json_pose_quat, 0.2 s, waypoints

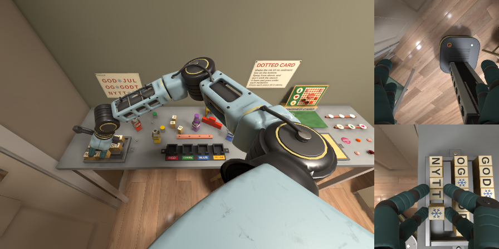R 566 -17 75, 35 35 -87, 71 -71 0, 17, tips 19 -17 131, 19 17 131, -19 17 131, -19 -18 132. L 282 259 297, 0 0 -100, 0 -100 0, 112, tips 19 66 131, 19 -66 131, -19 -66 131, -19 66 131. Base. Head -46 50. Camera 107 -54 592, 45 -46 -77, -71 -70 0
{"right": {"position": [0.566, -0.017, 0.075], "rotation": [0.099, -0.893, -0.370, -0.237], "gripper": 0.017, "thumb": [0.019, -0.017, 0.131], "index": [0.019, 0.017, 0.131], "middle": [-0.019, 0.017, 0.131], "ring": [-0.019, -0.018, 0.132]}, "left": {"position": [0.282, 0.259, 0.297], "rotation": [0.001, 1.000, 0.000, -0.001], "gripper": 0.112, "thumb": [0.019, 0.066, 0.131], "index": [0.019, -0.066, 0.131], "middle": [-0.019, -0.066, 0.131], "ring": [-0.019, 0.066, 0.131]}, "base": [0.000, 0.000, 0.000], "head": [-0.794, 0.873]}

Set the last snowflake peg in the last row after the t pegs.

{"right": {"position": [0.566, -0.017, 0.070], "rotation": [0.100, -0.892, -0.374, -0.235], "middle": [-0.019, 0.005, 0.127], "ring": [-0.019, -0.005, 0.127]}, "left": {"rotation": [0.000, 1.000, 0.000, -0.001]}}
